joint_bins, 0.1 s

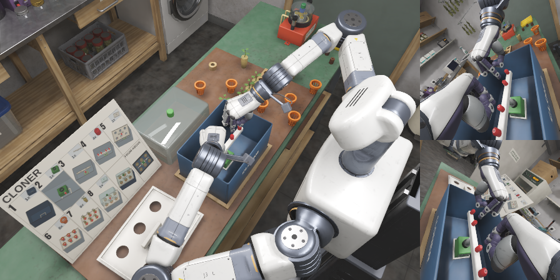R joints 110 57 -104 136 76 -36 30, 417 -55 160, 14 23 -96, 48 83 26, 0, tips 21 44 80, 18 48 125, 6 44 75, -10 40 66, -23 38 59. L joints 70 48 -60 135 70 -62 25, 416 29 159, 13 -23 -97, -48 84 -26, 0, tips 21 -44 80, 17 -47 124, 6 -43 75, -10 -40 66, -22 -38 60. Torso joints 643. Base. Camera 105 510 1022, 33 -46 -82, -82 -58 -1

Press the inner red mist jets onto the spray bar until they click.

128 128 128 128 128 128 128 0 128 128 128 128 128 128 128 128 128 128 128 128 128 128 128 128 128 128 128 128 128 128 0 128 128 128 128 128 128 128 128 128 128 128 128 128 128 128 128 128 128 128
